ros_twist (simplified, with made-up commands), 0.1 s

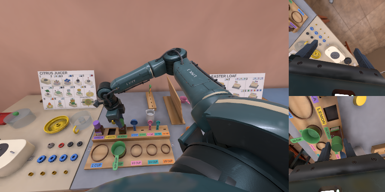R 429 -164 133, -9 -12 -99, 80 -60 0, 38. L 420 332 401, -1 0 -100, 0 100 0, 110. Base. Head -40 38. Camera 96 -55 565, 61 -50 -61, -64 -77 0

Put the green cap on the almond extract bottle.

right_twist: {linear: {x: 0.000, y: 0.000, z: 0.000}, angular: {x: 0.00, y: 0.00, z: 0.00}}
right_gripper: {position: 0.046}
left_twist: {linear: {x: 0.000, y: 0.000, z: 0.000}, angular: {x: 0.00, y: 0.00, z: 0.00}}
left_gripper: {position: 0.110}
cmd_vel: {linear: {x: 0.000, y: 0.000}, angular: {z: 0.00}}
head: {pan: 0.00, tilt: 0.00}
